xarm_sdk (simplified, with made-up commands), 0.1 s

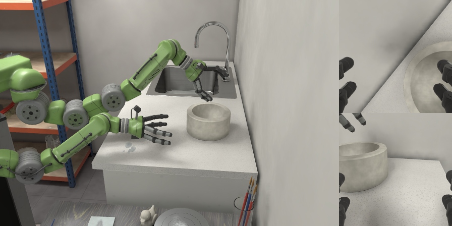R 536 493 88, 70 70 -15, 71 -71 1, 126, tips 18 -74 147, 18 74 147, -18 74 147, -18 -74 147. L 602 745 204, 66 43 -62, -12 -75 -65, 109, tips 18 62 147, 18 -63 147, -18 -63 147, -18 63 147. Camera 1223 -316 705, -57 69 -46, 77 63 -1
right.set_servo_cartesian([536.2, 493.1, 88.4, 177.2, -81.3, 47.7])
right.set_gripper_position(850)
right.move_thumb(18.5, -74.1, 146.9)
right.move_index(18.4, 74.3, 146.9)
right.move_middle(-18.4, 73.5, 146.7)
right.move_ring(-18.4, -73.6, 146.5)
left.set_servo_cartesian([602.4, 745.2, 204.3, -133.5, -26.7, -34.2])
left.set_gripper_position(733)
left.move_thumb(18.2, 62.2, 147.0)
left.move_index(18.4, -62.6, 147.1)
left.move_middle(-18.4, -63.0, 146.9)
left.move_ring(-18.4, 62.7, 146.9)

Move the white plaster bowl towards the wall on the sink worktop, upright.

right.set_servo_cartesian([534.0, 489.6, 91.6, 177.3, -81.3, 47.5])
right.move_thumb(18.5, -73.7, 147.2)
right.move_index(18.4, 74.2, 147.2)
right.move_middle(-18.4, 73.6, 146.7)
right.move_ring(-18.4, -73.7, 146.4)
left.set_servo_cartesian([598.1, 738.4, 218.7, -133.8, -26.7, -34.1])
left.set_gripper_position(849)
left.move_thumb(18.2, 73.8, 147.0)
left.move_index(18.4, -73.6, 147.1)
left.move_middle(-18.4, -73.1, 146.8)
left.move_ring(-18.4, 73.7, 146.8)
